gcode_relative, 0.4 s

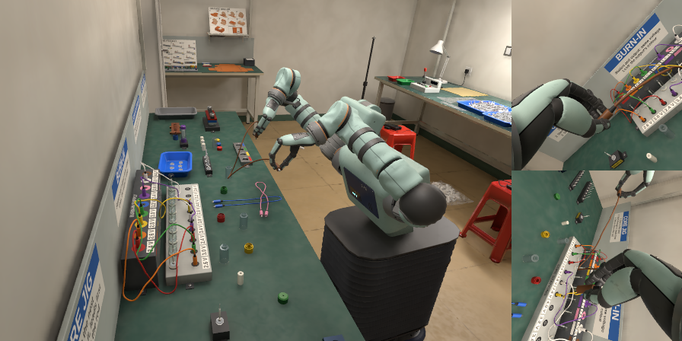R 505 -175 336, 43 -26 -87, 51 86 0, 5, tips 13 29 105, 20 46 106, 6 47 105. L 552 120 348, 34 -6 -94, -93 10 -35, 7, tips 13 -30 104, 20 -50 105, 5 -49 105. Base. Camera 898 883 747, -31 -84 -45, -94 32 5

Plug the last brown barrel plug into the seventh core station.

T1 G91 G1 X0.4 Y-0.9 Z-0.3 A0.0 B0.0 C0.0 S0.0
T2 G91 G1 X0.4 Y-1.2 Z-0.2 A0.0 B0.0 C0.0 S0.0
M100 (base) 47.1 -94.0 5.2
